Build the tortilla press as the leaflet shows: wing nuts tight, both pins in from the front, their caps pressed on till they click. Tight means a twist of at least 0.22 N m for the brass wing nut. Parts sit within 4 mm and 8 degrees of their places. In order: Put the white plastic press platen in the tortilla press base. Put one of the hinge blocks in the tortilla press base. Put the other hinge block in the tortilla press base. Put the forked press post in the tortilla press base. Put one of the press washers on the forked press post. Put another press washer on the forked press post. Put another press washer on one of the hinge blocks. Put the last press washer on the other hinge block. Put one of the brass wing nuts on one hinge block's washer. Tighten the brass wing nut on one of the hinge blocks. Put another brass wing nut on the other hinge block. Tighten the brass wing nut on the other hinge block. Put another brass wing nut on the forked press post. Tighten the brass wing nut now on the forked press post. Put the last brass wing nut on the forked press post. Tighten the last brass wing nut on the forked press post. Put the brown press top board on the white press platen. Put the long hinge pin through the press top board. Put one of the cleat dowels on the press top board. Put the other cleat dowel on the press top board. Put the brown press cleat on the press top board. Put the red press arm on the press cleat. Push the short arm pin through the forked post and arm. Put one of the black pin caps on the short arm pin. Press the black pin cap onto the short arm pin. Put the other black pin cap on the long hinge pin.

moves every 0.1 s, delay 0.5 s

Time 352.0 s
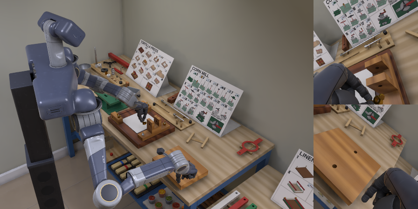C533 R529764506487599505563505577007t515532624i515563626m506543575r490540566l478539560e457713438 L481759606500600500440500420000t515459624i517446625m507455563r489457556l478458550e417722645

hold
L499501500503497499500
L498503500505493498500
L498504500506492498500
L498503500505493498500
L498501501503496499500
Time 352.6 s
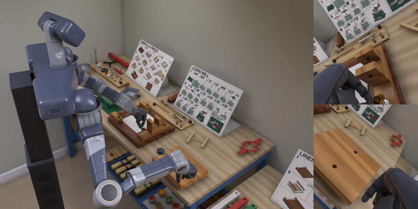C533 R529764506487599505563505577007t515532624i515563626m506543575r490540566l478539560e457713438 L480763605500600500439500421000t516459624i517446625m507455563r489457556l478458550e415724645

hold
hold
hold
L499501500499500499500
L499503500498500498500
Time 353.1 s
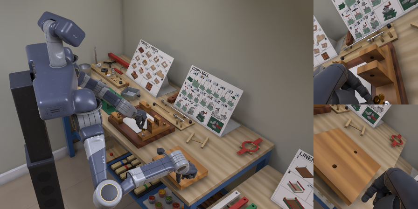C533 R529764506487599505563505577007t515532624i515563626m506543575r490540566l478539560e457713438 L480765606503600508448508415000t516459624i517446625m507455563r489457556l478458550e418725641

L498505500498500498500
L498507500
L499506500
L499504501
L499503502
L499503502
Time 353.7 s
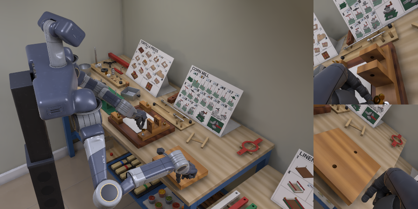C533 R529764506487599505563505577007t515532624i515563626m506543575r490540566l478539560e457713438 L480766606504600507449508414000t516459624i517446625m507455563r489457556l478458550e417726641

L499504501
L498504500
L499504500
L499504500
hold
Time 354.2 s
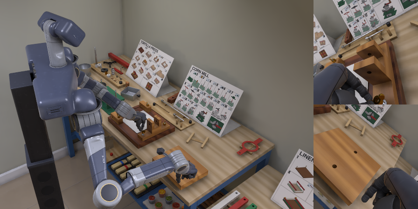C533 R529764506487599505563505577007t515532624i515563626m506543575r490540566l478539560e457713438 L480769606505600506449508414000t516459624i517446625m507455563r489457556l478458550e416727641

hold
L499500501
hold
Lt502489497i501509497
Lt501496499i500503499
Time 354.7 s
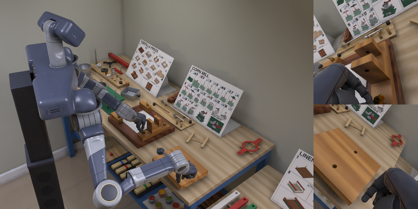C533 R529764506487599505563505577007t515532624i515563626m506543575r490540566l478539560e457713438 L480771606505600506449508414000t515460624i517447625m507455563r489457556l478458550e415727640

Lt500501500i500499500
Lt500502500i500498500
Lt500503500i500497500
Lt501504500i500496500
Lt500505500i499495500m500502503r500502504l501502504
Li499495500m500502505l500501503
Lm500501508r500502507l501502506
Lr500500504l500501502
Lm499500504r500500504l501502503
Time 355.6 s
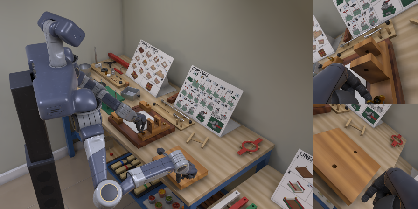C533 R529764506487599505563505577007t515532624i515563626m506543575r490540566l478539560e457713438 L480771606505600507449508414000t515463624i517444625m507455563r489457556l478458550e415727640

Lm499500502l501501503
Lm500500502r500500502
Lm500500502r500500502
hold
Lr500501501l500499501
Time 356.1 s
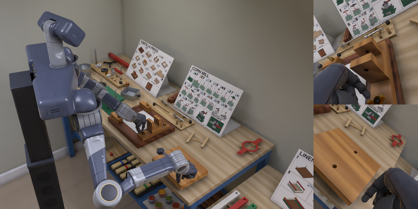C533 R529764506487599505563505577007t515532624i515563626m506543575r490540566l478539560e457713438 L480771606505600507449508414005t515468624i516439625m507457571r490459562l478461556e415727640

Lm500499501
L499498500t500504500i499496500
L498491500t500513500i499487500e505496502
L497484497t500513500
L492487486
L486494476
L486499476i500499500
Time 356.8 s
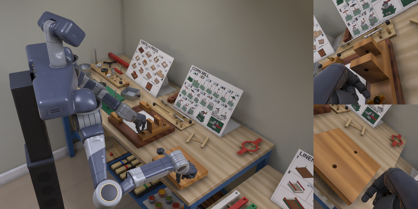C533 R529764506487599505563505577007t515532624i515563626m506543575r490540566l478539560e457713438 L480771606505600506449508414005t515468624i516439625m506457574r490460566l479461559e415727640

L490500482
L494500491
hold
hold
hold
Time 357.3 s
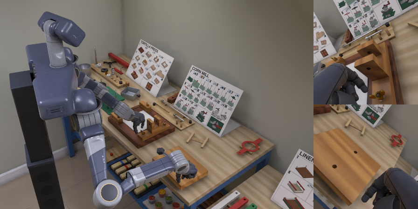C533 R529764506487599505563505577007t515532624i515563626m506543575r490540566l478539560e457713438 L476766599505600506449508414025t515481624i515426625m506456575r490460566l479461560e419729637

L499506500
L499512500e498500501
L499513501e498500501
L499511503e497500502
L500507507
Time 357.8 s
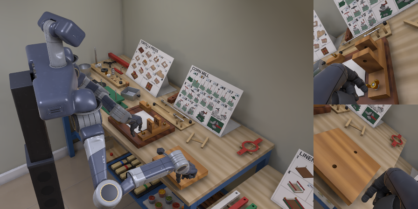C533 R529764506487599505563505577007t515532624i515563626m506543575r490540566l478539560e457713438 L475766595505600506449508414026t515481624i515426625m506456575r490460566l479461560e419730635

L501502511
L503500511
L504500511
L506500509i499495501
L508500508
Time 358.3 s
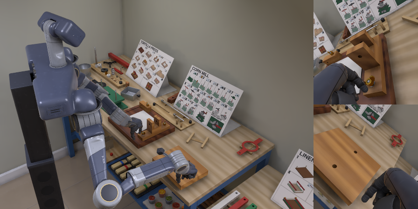C533 R529764506487599505563505577007t515532624i515563626m506543575r490540566l478539560e457713438 L475772597505600507449508414026t515481624i515426625m506456575r490460566l479461560e418730636

L509500505i499493501
L509500501i500494500
L509500497i500495500
L507499495
L505499493i501498500
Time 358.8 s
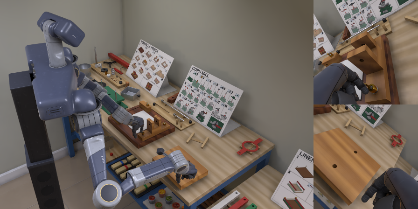C533 R529764506487599505563505577007t515532624i515563626m506543575r490540566l478539560e458713438 L478772601504600507449508414024t515481624i515428625m506456575r490460566l479461560e417729638

L503500492i501500500
L500500491i501502500
L498500490i501504500
L496500490i501505500
L493499490i502507499e504500496
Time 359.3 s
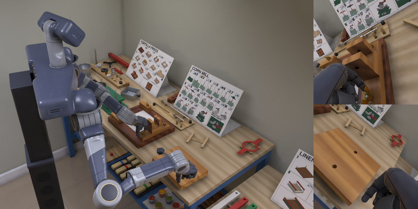C533 R529764506487599505563505577007t515532624i515563626m506543575r490540566l478539560e457713438 L482772600504600507449508414028t515481624i514421626m506456575r490460566l479461560e420729636

L491499491i502508499
L490500494i501509499
L488500497i500509499
L488500499i500508499
L489500502
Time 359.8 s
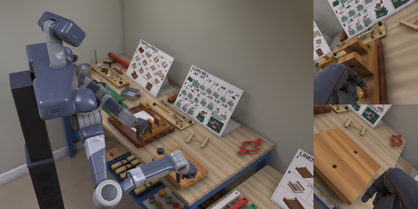C533 R529764506487599505563505577007t515532624i515563626m506543575r490540566l478539560e457713438 L482772595505600507449508414029t515481624i515419626m506456575r490460566l479461560e422730633

L490500505i499502500
L492500508
L494500509i498498501
L497500511
L499500511i498496501
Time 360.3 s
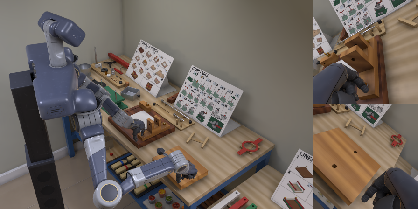C533 R529764506487599505563505577007t515532624i515563626m506543575r490540566l478539560e457713438 L477772593505600506449508415024t515481624i516429624m506456575r490460566l479461560e420731633

L501500511i499495500
L504500511i499494500
L507500510i499493500
L508500508i499492501e504496503
L509500505i499491501e506496502
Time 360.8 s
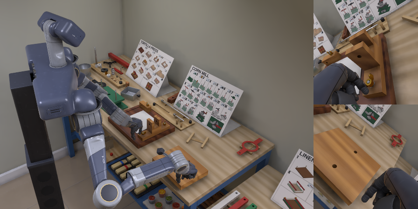C533 R529764506487599505563505577007t515532624i515563626m506543575r490540566l478539560e457713438 L475772597505600506449508415023t515481624i515430625m506456575r490460566l479461560e417730637

L510500502
L509500499i500495500
L507499496
L505499493i501499500
L503499491i501501500
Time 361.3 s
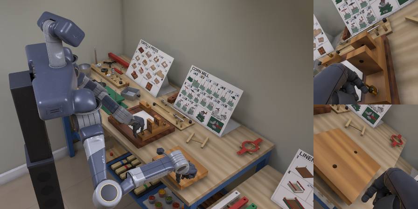C533 R529764506487599505563505577007t515532624i515563626m506543575r490540566l478539560e457713438 L478773601504600507449508414026t515481625i514425626m506456575r490460566l479461560e417728638

L501500491i501503500
L499500490i501505500
L496500490i501506500
L494500491i502507500
L495500493i502508500
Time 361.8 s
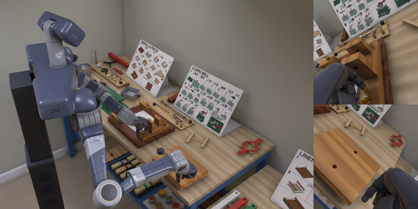C533 R529764506487599505563505577007t515532624i515563626m506543575r490540566l478539560e457713438 L482773599504600507449508414029t515481624i514419626m506456575r490460566l479461560e421729636

Li501509499
Li501509499
Li500509499
L497499500i500508499
L494499498
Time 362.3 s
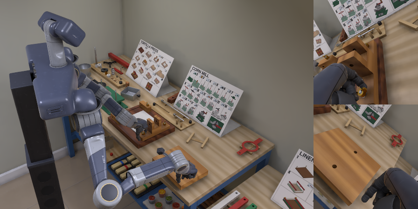C533 R529764506487599505563505577007t515532624i515563626m506543575r490540566l478539560e457713438 L482773595505600507449508414028t515481624i515420626m506456575r490460566l479461560e422730633

L491500496
L489500497
L488500499
L489500502i499501500e497499504
L491500505i499499500
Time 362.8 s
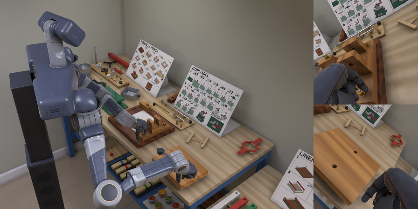C533 R529764506487599505563505577007t515532624i515563626m506543575r490540566l478539560e457713438 L481773594505600506449508414025t515481624i516427625m506456575r490460566l479461560e422730633

L493500508i499497500
L494500509i498495501
L496500511i498494501
L499500511i498493501
L502500511i499493500
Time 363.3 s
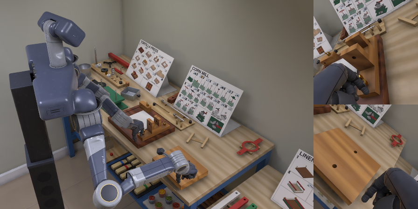C533 R529764506487599505563505577007t515532624i515563626m506543575r490540566l478539560e457713438 L476773593505600507449508415022t515481625i516432625m506456575r490460566l479461560e420730634

L504500511i499493500
L506500510i499493500
L507500508i499493501
L509500505i499493501
L510499502i500495500
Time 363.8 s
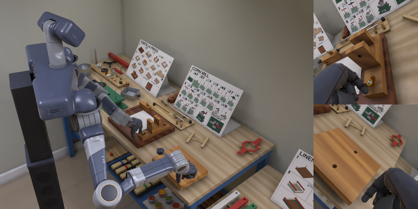C533 R529764506487599505563505577007t515532624i515563626m506543575r490540566l478539560e457713438 L475773598505600506449508415024t515481625i515429625m506456575r490460566l479461560e417730637

L509499499
L507500496i501499500
L505500494i501501500
L503500492i502502500
L501500491i502503500e509499495
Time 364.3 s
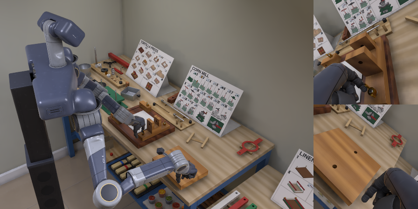C533 R529764506487599505563505577007t515532624i515563626m506543575r490540566l478539560e458713438 L479773601504600507449508414027t515481624i514422626m506456575r490460566l479461560e418729638

L500500490i502504500
L497499490i501505500
L494499490i501506500
L492500491i501508500
L490500492i501509500
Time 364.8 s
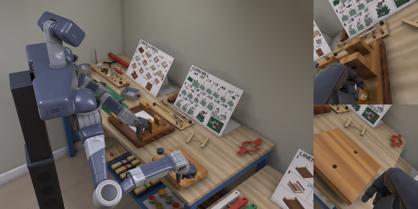C533 R529764506487599505563505577007t515532624i515563626m506543575r490540566l478539560e457713438 L482773598505600507449508414028t515481624i515420625m506456575r490460566l479461560e421729635

L489500494i500510499
L488500498i500510499
L488500502
L490500504
L492500507i499501500
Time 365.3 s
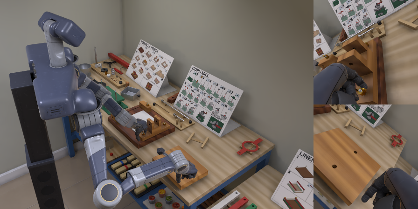C533 R529764506487599505563505577007t515532624i515563626m506543575r490540566l478539560e457713438 L480773594505600506449508414028t515481624i516421626m506456575r490460566l479461560e422730633

L493500508i499498500
L496500510i498496500
L498500511i498495500
L501500511i498494500
L503500511i498493500
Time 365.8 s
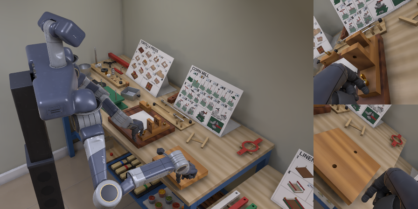C533 R529764506487599505563505577007t515532624i515563626m506543575r490540566l478539560e457713438 L476773594505600506449508415023t515481624i516431625m506456575r490460566l479461560e419731634

L506500510e502494505
L506499508i499492501
L501498504i499491501
L496496501i499490501
L495493499i500491501
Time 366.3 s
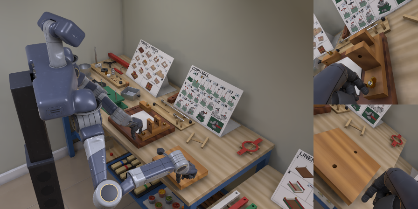C533 R529764506487599505563505577007t515532624i515563626m506543575r490540566l478539560e457713438 L476773599505600506449508415023t515481625i515430624m506456575r490460566l479461560e416729638

L497490498
L498488498i501503500
L499488499i501505500
L499492499
hold
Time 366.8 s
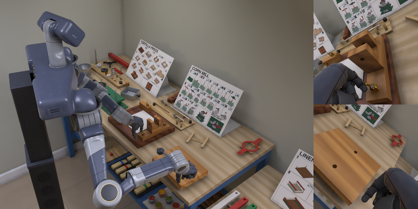C533 R529764506486599505563505577007t515532624i515563626m506543575r490540566l478539560e458713438 L476772600505600507449508414028t515481624i514421625m506456575r490460566l479461560e417728639

hold
L499500501
hold
hold
L500499501500505501500t500492500i500509500
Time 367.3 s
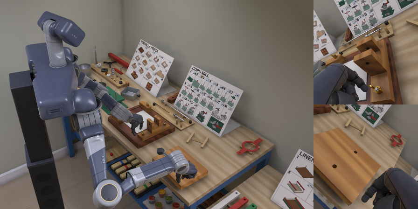C533 R529764506487599505563505577007t515532624i515563626m506543575r490540566l478539560e457713438 L476767599505600506449508414026t515481624i515425626m506456575r490460566l479461560e418728638

L500499501501510501500t500488500i500513500
L500499501502515501500t500489500e500487515
L501499501502518502500t501490498i501511497m500500499r500500499l500500499
L501499501502518502500t500498500i500502500r501500500l500501500
L501499501502518502500t501494498i501508498
L501499502502519502500t501485495i502516494m500500497r500499498l501500498
L501499502502519501500t500501500i500498500m500500501r500500501l501500500e496479518
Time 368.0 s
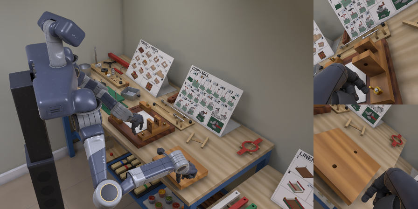C533 R529764506487599505563505577007t515532624i515563626m506543575r490540566l478539560e457713438 L476767599504600507440508420013t515473625i515434626m506456575r490460566l479461560e418725642

L501499501502518501500
L501499501502518501500m500500502
L501499501503519501500
L501499501503519500500
L501499501502518500500e496477513
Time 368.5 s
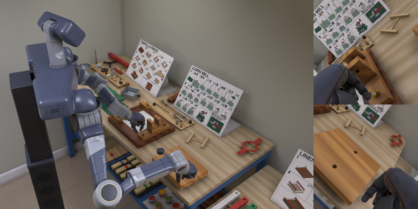C533 R529764506487599505563505577007t515532624i515563626m506543575r490540566l478539560e457713438 L477767600503599510416508446000t516461622i517449622m506456572r490459565l479461558e416716651

L500499502502518500500
L500499502503519500500
L501499501503519500500
L501500501503518500500
L501500502502518499500e499475507
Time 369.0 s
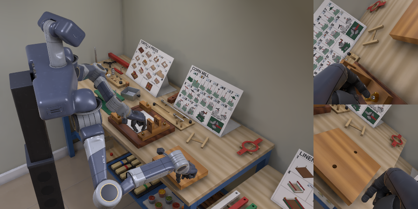C533 R529764506487599505563505577007t515532624i515563626m506543575r490540566l478539560e457713438 L479767601506599514403509479006t515468624i516438625m506456574r491460566l479461559e414704658

L500499502502519499500
L500499502503519499500
L500500501503518499500
L501500501502517499500
L501499501501515499500
